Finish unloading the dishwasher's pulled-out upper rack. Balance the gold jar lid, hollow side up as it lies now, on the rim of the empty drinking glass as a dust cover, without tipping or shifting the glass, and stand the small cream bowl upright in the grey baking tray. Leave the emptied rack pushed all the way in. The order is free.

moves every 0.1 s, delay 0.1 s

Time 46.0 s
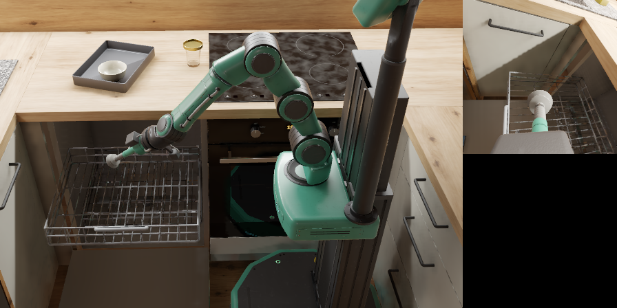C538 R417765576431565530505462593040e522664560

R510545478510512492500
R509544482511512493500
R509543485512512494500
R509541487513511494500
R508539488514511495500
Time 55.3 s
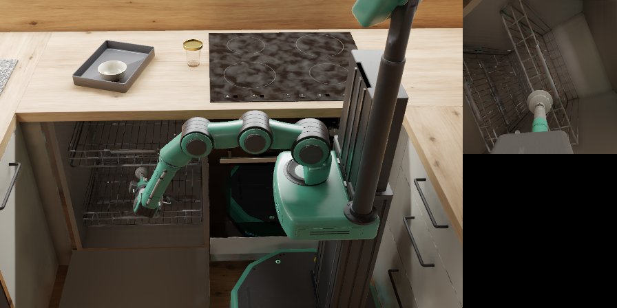C538 R427820631480530593528411535040e482731566

hold
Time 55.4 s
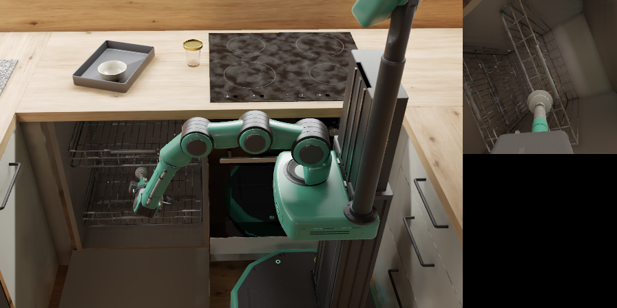C538 R427820631480530593528411535040e482731566

hold
hold
hold
hold
hold
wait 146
done
